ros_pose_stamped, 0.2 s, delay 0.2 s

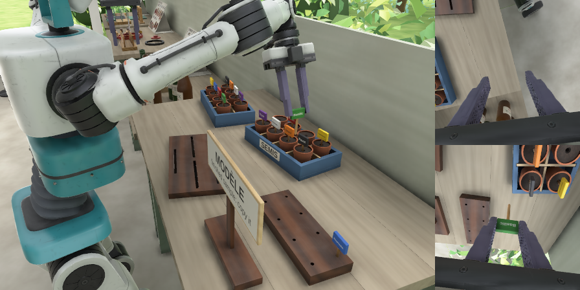R 555 -273 215, -8 -40 -91, 96 -26 3, 39. L 340 351 323, 0 0 -100, -93 37 0, 65. Base. Camera -71 -824 563, 49 73 -49, 82 -57 -2
right_pose: {position: {x: 0.5554, y: -0.2732, z: 0.2148}, orientation: {x: 0.779, y: 0.592, z: -0.157, w: 0.139}}
right_gripper: {position: 0.0389}
left_pose: {position: {x: 0.3405, y: 0.3509, z: 0.3228}, orientation: {x: 0.559, y: -0.829, z: 0.002, w: 0.001}}
left_gripper: {position: 0.0649}
base: {forward: 0.0000, left: 0.0000, turn_left: 0.000}

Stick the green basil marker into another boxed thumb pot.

right_pose: {position: {x: 0.5855, y: -0.2336, z: 0.2148}, orientation: {x: 0.679, y: 0.702, z: -0.137, w: 0.163}}
right_gripper: {position: 0.0291}
left_pose: {position: {x: 0.3403, y: 0.3508, z: 0.3229}, orientation: {x: 0.559, y: -0.829, z: 0.002, w: 0.001}}
